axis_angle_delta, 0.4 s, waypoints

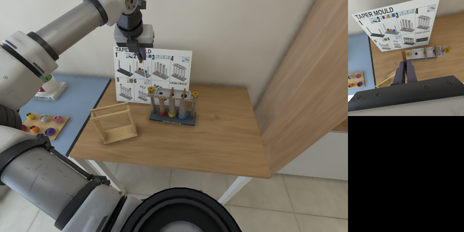R 773 178 1157, 42 1 -91, 4 -100 1, 7. Base. Head 6 50. Camera 247 8 1464, 64 7 -77, 10 -99 0

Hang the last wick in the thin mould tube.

position: 3.8 -4.9 -2.7; rotation: -0.04 -0.01 -1.00 5.9; gripper: 0.4
